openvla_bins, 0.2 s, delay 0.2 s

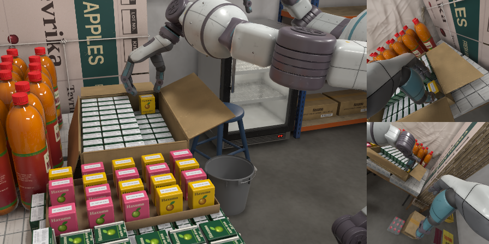R 170 -408 1384, 0 91 41, -96 11 -24, 119, tips 21 -14 152, 30 130 154, 6 130 155. L -120 -107 1194, -2 92 40, 97 -9 24, 52, tips 22 -21 153, 34 -93 155, 9 -94 155. Base. Camera 622, 0 -91 -41

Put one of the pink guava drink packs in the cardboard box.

128 128 128 128 128 128 255 128 128 128 128 128 128 128 128 128 128 140 95 128 127 126 110 128 128 128 128 128 128 128 128 128 128 128 128
